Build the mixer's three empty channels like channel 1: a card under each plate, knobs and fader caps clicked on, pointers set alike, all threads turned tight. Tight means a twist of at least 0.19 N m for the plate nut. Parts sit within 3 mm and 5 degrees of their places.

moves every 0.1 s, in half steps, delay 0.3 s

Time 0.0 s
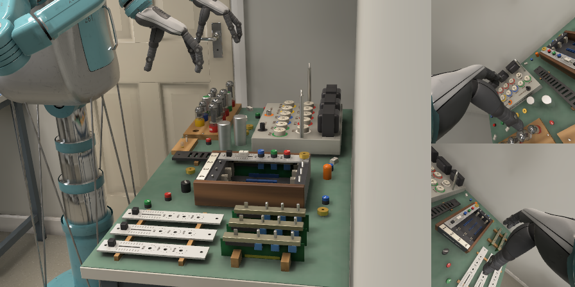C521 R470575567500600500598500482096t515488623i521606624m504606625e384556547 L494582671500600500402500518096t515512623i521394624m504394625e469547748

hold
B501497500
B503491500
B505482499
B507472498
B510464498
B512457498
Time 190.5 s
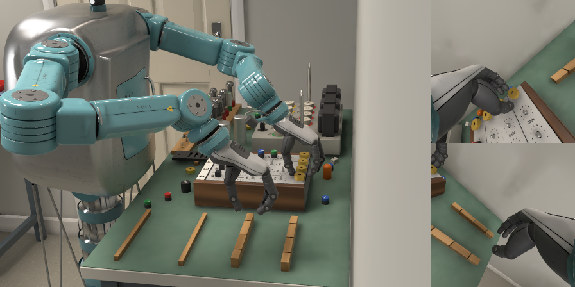C521 R508630499500600500597500477030t515524624i524569626m506569625e420572469 L541643564500600500402500522027t514475624i524432625m506432625e507590643

L503500460i500506500
L514498472i500504500m501503499
L528500495i500501500
L529500518
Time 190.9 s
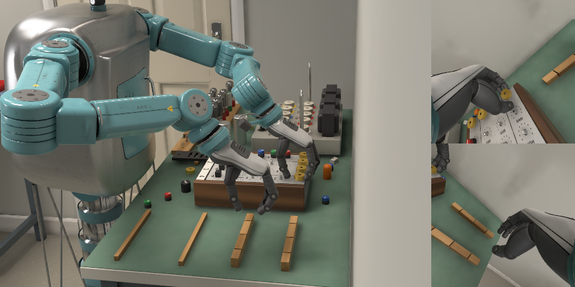C521 R508630499500600500597500477030t515524624i524569626m506569625e420572469 L538643559500600500402500521029t514474624i524430626m506429626e505591637

L519500535i500499500
L508500544e517498545
L497502545
L485500526t496494499
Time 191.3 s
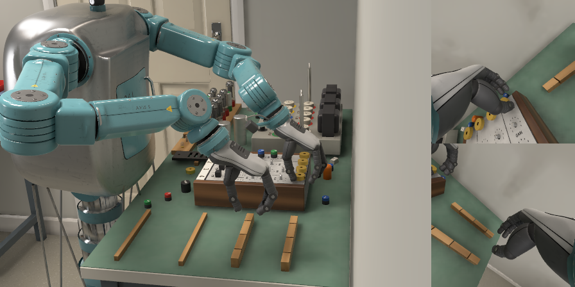C521 R508630499500600500597500477030t515524624i524569626m506569625e420572469 L542643556499600500402499522028t517476625i524433626m507432625e504590635

L472500501
L472500479t500499500
L478500464t501501500
L489500457t501501500
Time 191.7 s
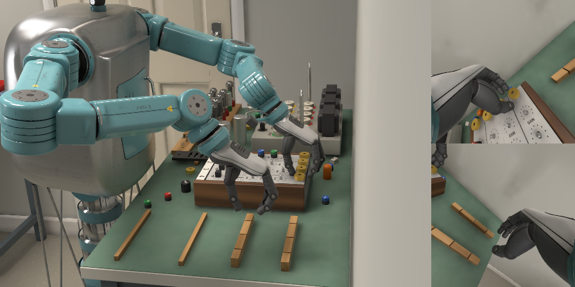C521 R508630499500600500597501477030t515524624i524569626m506569625e420573469 L541643564500600500402500522027t515474625i524432626m507432625e507590643

L504500462i500506499
L515500474
L529500497i500501500m500503499
L529500518
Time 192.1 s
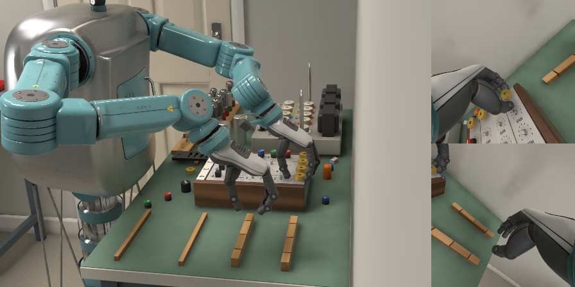C521 R508630499500600500597501477030t515524624i524569626m506569625e420573469 L538643559500600500402500521030t515474625i524430626m506429626e505591637

L519500535i500499500
L507500543e516498543
L496502543t494495499e514498544
L491500530t495493499
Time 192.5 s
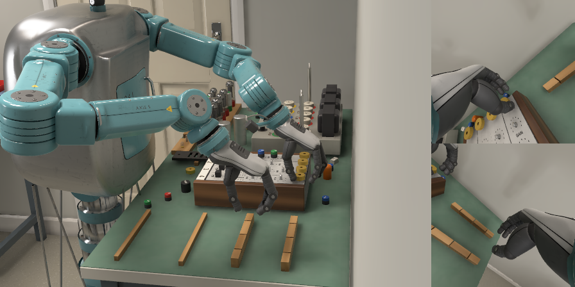C521 R508630499500600500597500477030t515524624i524569626m506569625e420573469 L542643556499600500402500522029t517476625i524433626m507432625e504590635

Lt498497500
Lt501500500
Lt501501500
hold
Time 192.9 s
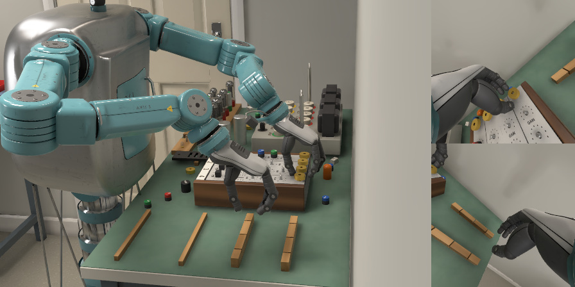C521 R508630499500600500597500477030t515524624i524569626m506569625e420573469 L541643564500600500402500522027t515474624i524432626m507432625e507590643

L492500497
L478500490
L474502478
L481502465
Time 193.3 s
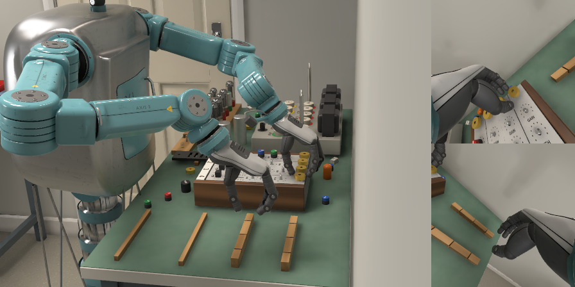C521 R508630499500600500597500477030t515524624i524569626m506569625e420573469 L541643564500600500402500522027t515474624i524432626m507432625e507590643

L491500458i500505499
L503500460i500507499m500501500
L514500472
L527500497i500501500m500503499
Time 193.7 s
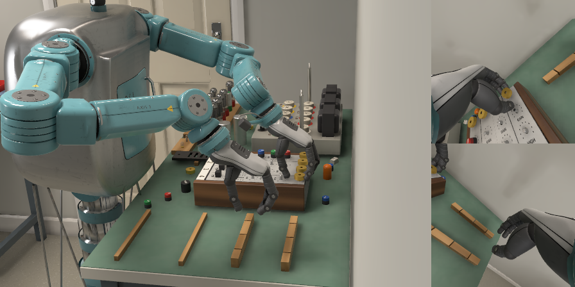C521 R508630499500600500597501477030t515524624i524569626m506569625e420573469 L538643560500600500402500521030t515474624i524429626m506430626e506591639

L528498521i500499500m500501500
L522500536
L509500542
L496500543t494496499e513498542
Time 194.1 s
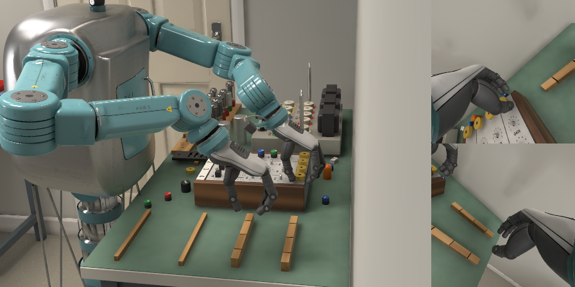C521 R508630499500600500597500477030t515524624i524569626m506569625e420573469 L541643556500600500402500522026t516475624i524434625m506432625e504590634

L483500527t495493499
R500500500 L472500501t499497500
L472502479t500499500
L478500464t501501500
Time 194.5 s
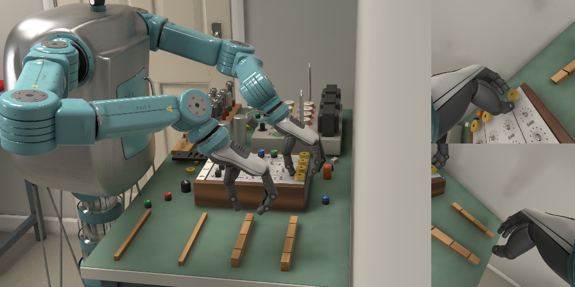C521 R508630499500600500597500477030t515524624i524569626m506569625e420573469 L542642564500600500402500522028t515475624i524433625m506433625e507590641

L489500457
L503500460i499506499m500501500
L514500472
L527500497i500501500m500504499
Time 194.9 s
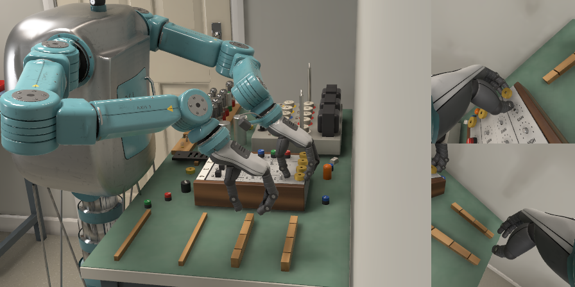C521 R508630499499600500597501477030t515524624i524569626m506569625e420573469 L538643560500600500402500521029t515474624i524429626m506430626e506591639

L530500520i500499500m500501499
L521500535i500499500
L507500543m500499500
L496500543t494495499e514498544
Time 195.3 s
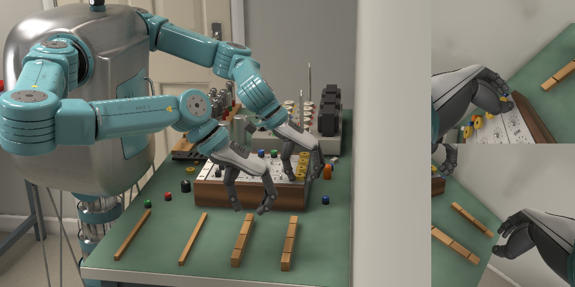C521 R508630499500600500597500477030t515524624i524569626m506569625e420573469 L541643556500600500402500522027t516475624i524433625m506433625e504590634

L485500526t495493499
L472500501t499498500
L470502480
L478500464t501501500
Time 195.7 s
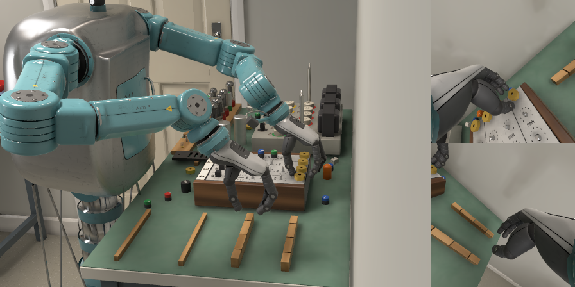C521 R508630499500600500597500477030t515524624i524569626m506569625e420573469 L542642564500600500402500522028t515475624i524432625m506432625e507590642

L490500456i500505499
L505500459i500507499
L515500474m501504499
L527500497i500501500
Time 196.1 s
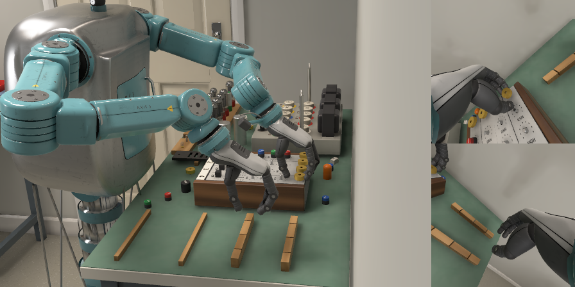C521 R508630499500600500597501477030t515524624i524569626m506569625e420573469 L538643560500600500402500521030t515474624i524429626m506430626e506591639

L527500519i500499500m500501500
L519500535
L508500544
L496500543t495495499e513498542
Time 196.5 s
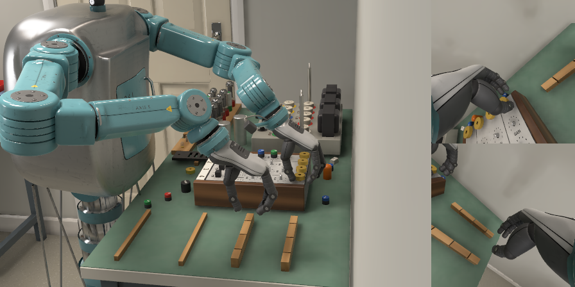C521 R508630499500600500597500477030t515524624i524569626m506569625e420573469 L541643556500600500402500522027t515475624i524433625m507432625e504590634

L492500527t496494499
L491500510t499498500
hold
Lt501501500
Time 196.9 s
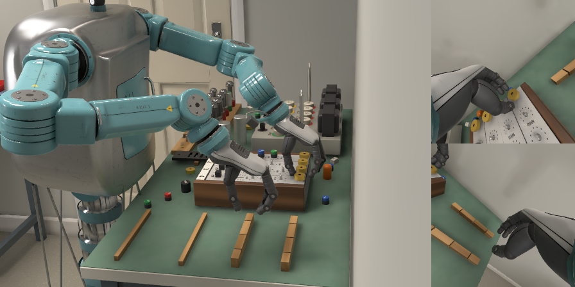C521 R508630499500600500597500477030t515524624i524569626m506569625e420573469 L542642564500600500402500522027t515475624i524432625m506432625e507590642

hold
L492500497
L480500489
L476500478
L481500465i500501500
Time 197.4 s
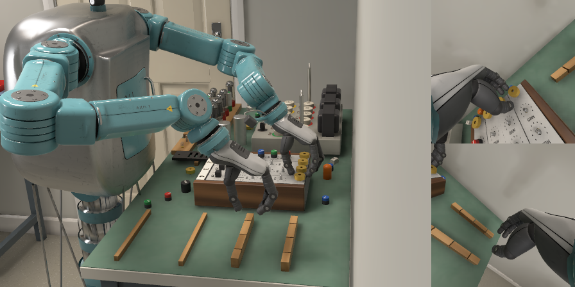C521 R508630499500600500597500477030t515524624i524569626m506569625e420572469 L541643564500600500402500522027t515474624i524432625m506432625e507590643

L489502457
L503500460i500507499
L515500474i500503500
L529500497i500501500m500504498
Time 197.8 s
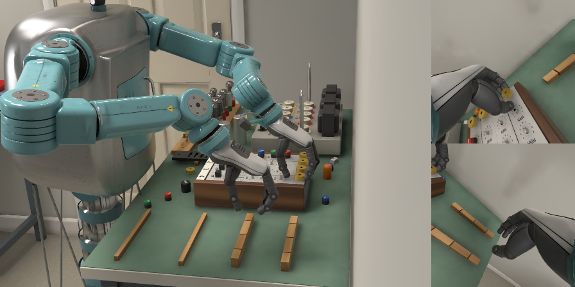C521 R508630499500600500597501477030t515524624i524569626m506569625e420572469 L538643560500600500402500521030t515474624i524429626m506430626e506591639

L530500520i500499500m500501499
L519498535
L507500543m500499501
L496502543t495495500e513498542
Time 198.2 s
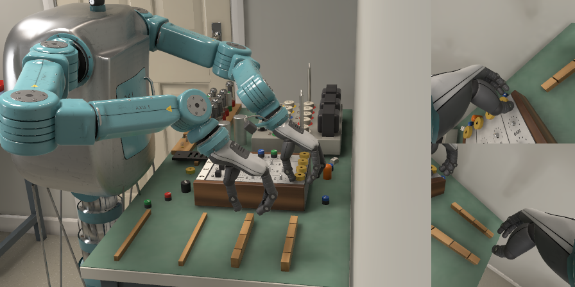C521 R508630499500600500597500477030t515524624i524569626m506569625e420572469 L541643556500600500402500522027t516475624i524433625m506433625e504590634

L485500526t496493499
L472498501t499498500
L472500479
L478502464
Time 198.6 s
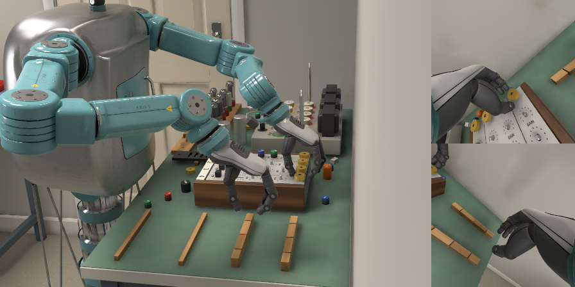C521 R508630499500600500597500477030t515524624i524569626m506569625e420572469 L542643564500600500402500522028t515475625i524432625m506432625e506590641

L489502457
L504500462i499506499
L517498473m501504499
L529500497i500501500m500504498
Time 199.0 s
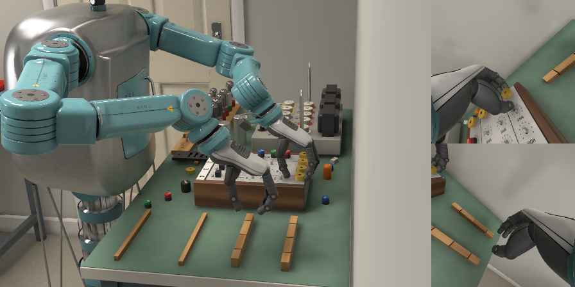C521 R508630499500600500597501477030t515524624i524569626m506569625e420572469 L538643560500600500402500521030t515474624i524429626m506429626e506591639

L527500519i500499500m500501499
L519500535
L508500544
L496500543t495495499
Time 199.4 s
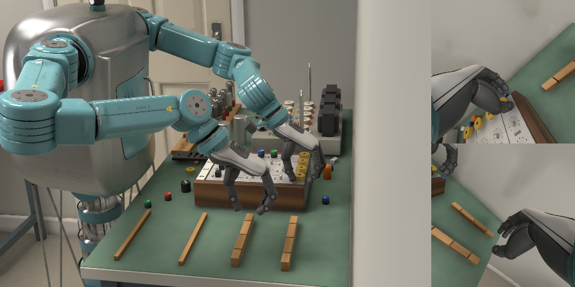C521 R508630499500600500597500477030t515524624i524569626m506569625e420572469 L541643556500600500402500522027t516475625i524433625m506433625e504590634

L484500524t496493499e509498527
L472500501t499498499
L473500481
L478502464t501501500
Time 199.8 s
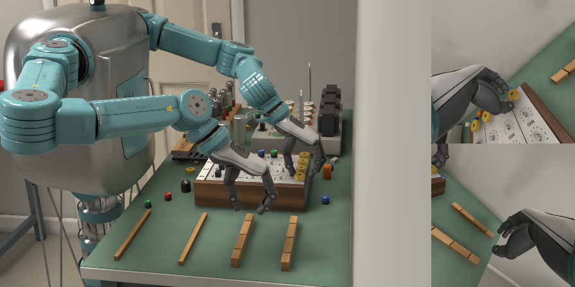C521 R508630499500600500597500477030t515524624i524569626m506569625e420572469 L541643564500600500402500522028t515475625i524432625m506432625e506591642

L490502456i500505500
L503500460i500507500
L515498474i500503500
L527500497i501500500m500503500
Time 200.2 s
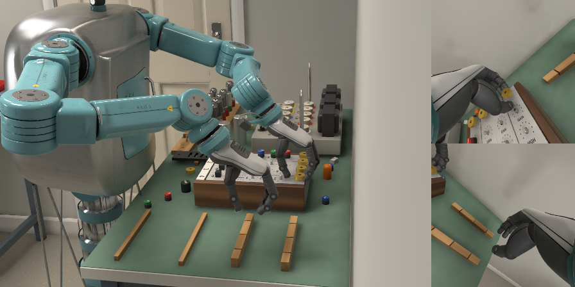C521 R508630499500600500597501477030t515524624i524569626m506569625e420572469 L538643560500600500402500521029t515474624i524429626m506430625e506591639

L527500519i500499500
L519500535
L510500544
L498502542t495495499
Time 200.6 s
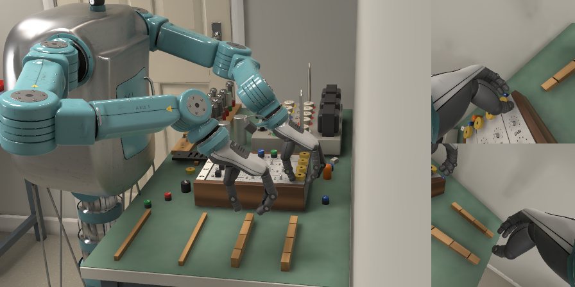C521 R508630499500600500597500477030t515524624i524569626m506569625e420572469 L541643556500600500402500522027t516475624i524433626m506432625e504590634

L484500524t496493499m500499500e509498527
L470500502t499498500
L473500481
L478502464
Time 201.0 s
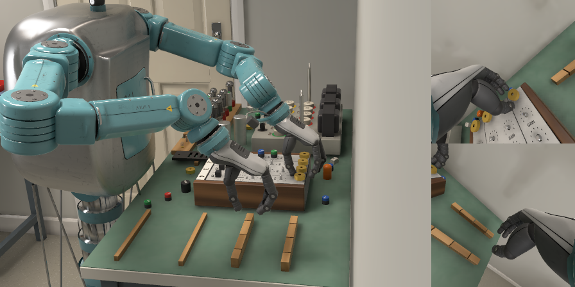C521 R508630499500600500597500477030t515524624i524569626m506569625e420572469 L542643564500600500402500522027t515475624i524432626m506433625e506591641

L488500455
L503500460i500506499m500501500
L515500474
L527500497i500501500m500504499
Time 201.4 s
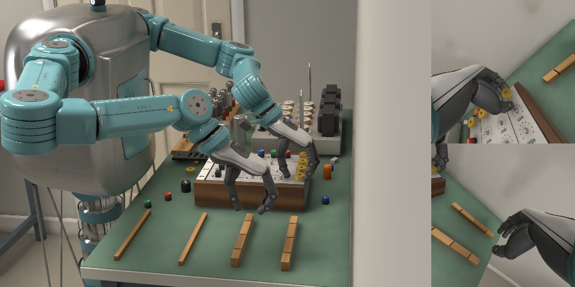C521 R508630499500600500597501477030t515524624i524569626m506569625e420573469 L538643560500600500402500521030t514474624i524429626m506429626e506591639

L530500520m500501500
L522500536i500499500
L510500544
L496502543
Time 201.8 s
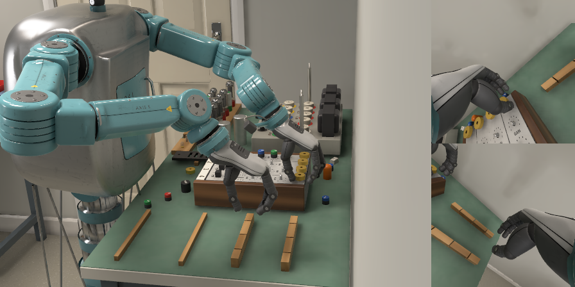C521 R508630499500600500597500477030t515524624i524569626m506569625e420573469 L541643556500600500402500522027t515475625i524433626m506432625e504590634

L490502528t496493499e509498531
L491500510t499498500
hold
Lt501501500
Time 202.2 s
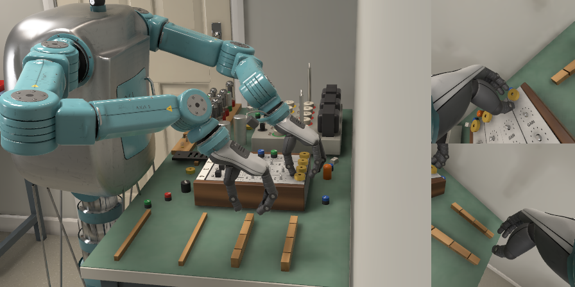C521 R508630499500600500597500477030t515524624i524569626m506569625e420573469 L542643564500600500402500522028t515475625i524432625m506432626e506591642

hold
L492500497
L478500490
L474500478
L479500465i500501500
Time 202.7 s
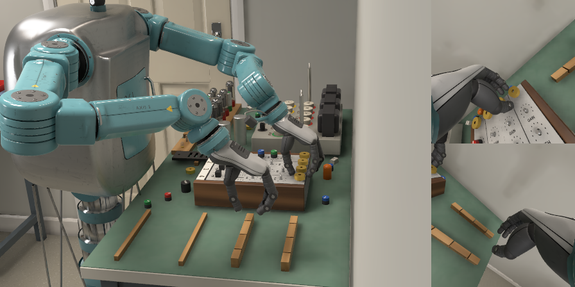C521 R508630499500600500597500477030t515524624i524569626m506569625e420573469 L541643564500600500402500522027t515474625i524432625m506432626e507590643

L489500457i500505499
L503500460i500507499
L514500472m501504498
L527500497i500501500m500504498
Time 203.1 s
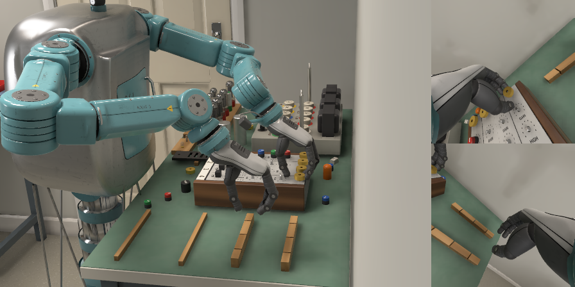C521 R508630499500600500597501477030t515524624i524569626m506569625e420573469 L538643561500600500402500521030t515474625i524427626m506432626e506591639

L530500520i500499500m500501499
L521500535
L507500543
L496500543t495495499m500499501
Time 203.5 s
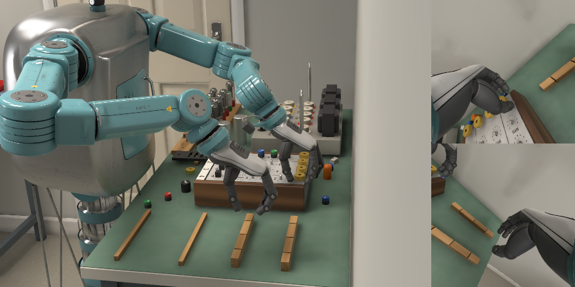C521 R508630499500600500597500477030t515524624i524569626m506569625e420573469 L540643556500600500402500522026t515474625i524433625m506432625e504590634

L484500524t496494499e507498527
L472500501t499498499
L472500479
L478502464t501501500
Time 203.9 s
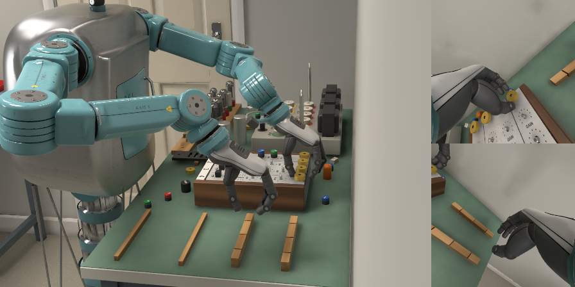C521 R508630499500600500597500477030t515524624i524569626m506569625e420573469 L542643563500600500402500522028t516476625i524432625m506432625e506591642

L488502455i500505499
L503500460i500507499
L515498474m501505498
L527498497i500501500
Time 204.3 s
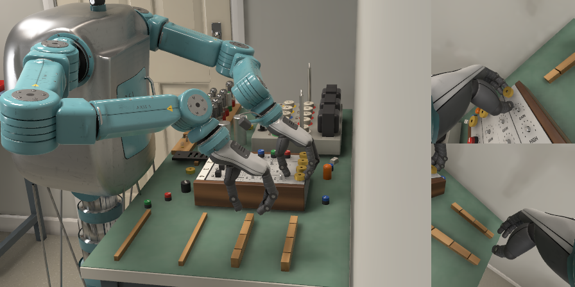C521 R508630499500600500597500477030t515524624i524569626m506569625e420572469 L538643561500600500402500521030t514474624i524427626m506431626e506591639

L528500521i500499500
L521500535m499500500
L509502542t498498500
L496502543t495495499e513500542
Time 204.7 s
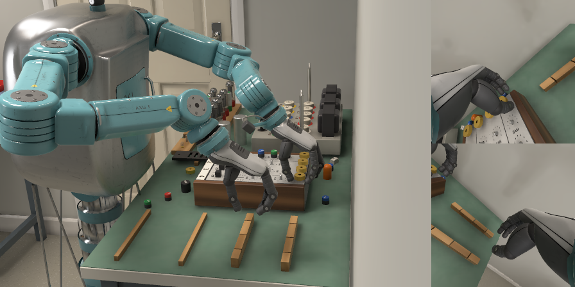C521 R508630499500600500597500477030t515524624i524569626m506569625e420572469 L540643556500600500402500522027t515475624i524433625m507432625e504590634

L482500525t496493499e510498528
L470500502t499498499m501500500
L472500479t501500500
L478500464
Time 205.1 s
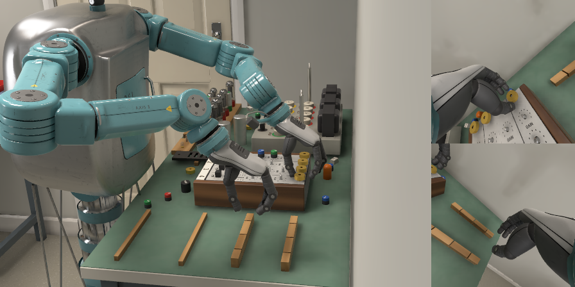C521 R508630499500600500597500477030t515524624i524569626m506569625e420572469 L542643563500600500402500522028t515476625i524432625m506433625e506591642

L488502455
L502502458i499507499
L514500472
L527498497i500501500
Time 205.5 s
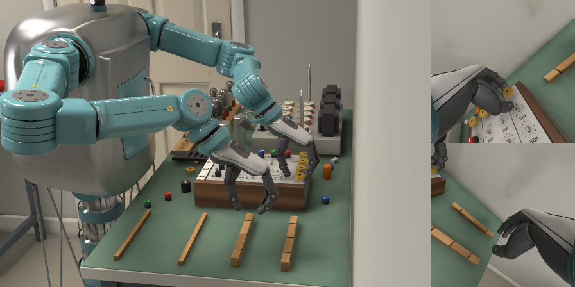C521 R508630499500600500597501477030t515524624i524569626m506569625e420573469 L538642561500600500402500521029t515474624i524427626m507432625e506591639

L528500521i500499500
L521500535
L509500542t498498500
L495502541t495495499e513500542
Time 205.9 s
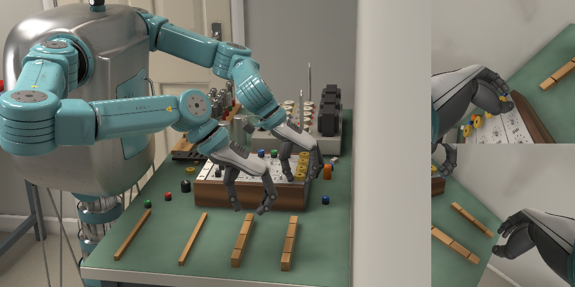C521 R508630499500600500597500477030t515524624i524569626m506569625e420573469 L540643556500600500402500522027t515474624i524433625m507432625e504590634

L482502525t496493499
L470500502t499498499
L473500481t501500500
L480500463i500501500
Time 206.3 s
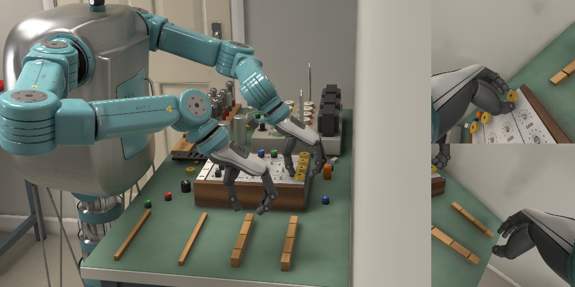C521 R508630499500600500597500477030t515524624i524569626m506569625e420573469 L542643563500600500402500522029t515476625i524432625m507432625e507591642

L488500455
L502500458i500507499
L514500472
L527500497i500501500
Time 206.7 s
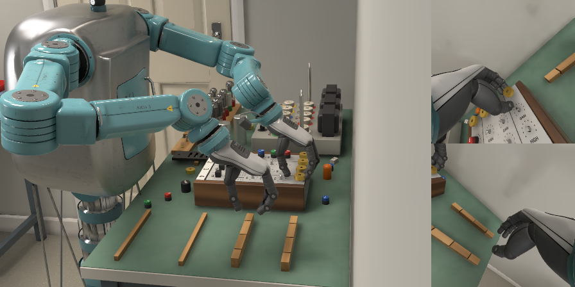C521 R508630499500600500597501477030t515524624i524569626m506569625e420573469 L538643561500600500402500521029t515474624i524427626m507432625e506591639

L528500521i500499500
L521500535
L509500542t498498500
L495500541t495495499e513498542
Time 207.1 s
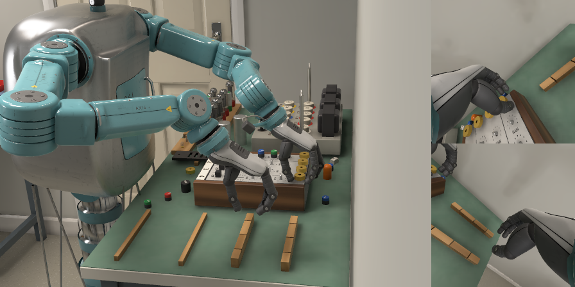C521 R508630499500600500597500477030t515524624i524569626m506569625e420573469 L540643556500600500402500522026t515474624i524433625m507432625e504590634

L490500528t496494499
L492500512
Lt501500500
hold
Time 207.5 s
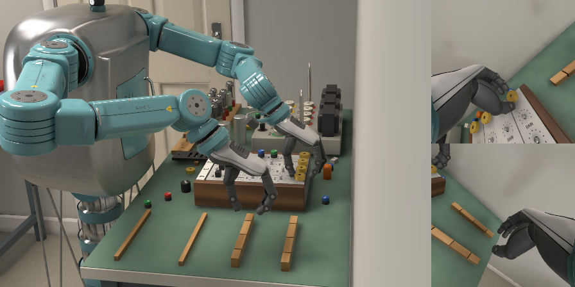C521 R508630499500600500597500477030t515524624i524569626m506569625e420573469 L542643563500600500402500522028t516476625i524432625m507432625e507591642

Lt501501500
L491500495
L478500488
L473502477
L480502463
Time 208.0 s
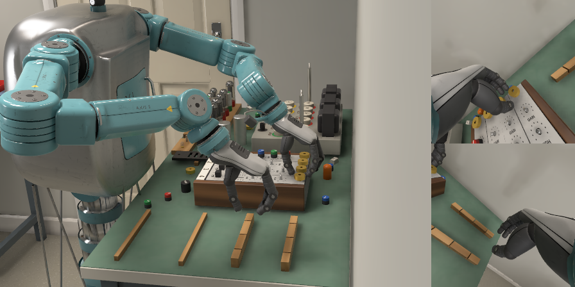C521 R508630499500600500597500477030t515524624i524569626m506569625e420573469 L541643565500600500402500522027t515474624i524432625m507432625e507591643

L490500454
L502498458i500507499
L515498474i500503500
L528500499i500501500m499504499
